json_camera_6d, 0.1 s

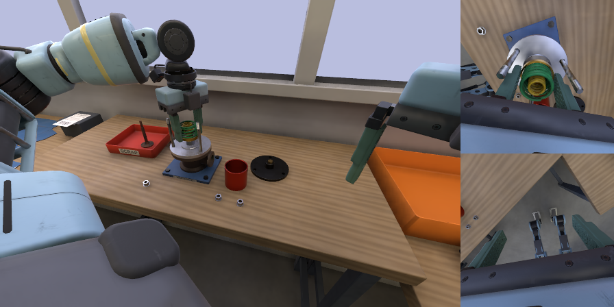R 196 47 191, 0 81 58, 70 42 -58, 110. L -109 -56 489, 0 81 58, 71 -40 57, 52. Camera 357, 0 -81 -58
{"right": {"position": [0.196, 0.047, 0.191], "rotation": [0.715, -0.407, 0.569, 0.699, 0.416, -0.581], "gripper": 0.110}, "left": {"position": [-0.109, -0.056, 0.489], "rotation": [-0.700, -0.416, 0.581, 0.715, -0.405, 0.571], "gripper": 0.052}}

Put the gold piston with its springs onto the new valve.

{"right": {"position": [0.196, 0.047, 0.191], "rotation": [0.715, -0.407, 0.568, 0.699, 0.417, -0.581], "gripper": 0.110}, "left": {"position": [-0.109, -0.052, 0.492], "rotation": [-0.700, -0.415, 0.581, 0.714, -0.405, 0.571], "gripper": 0.042}}
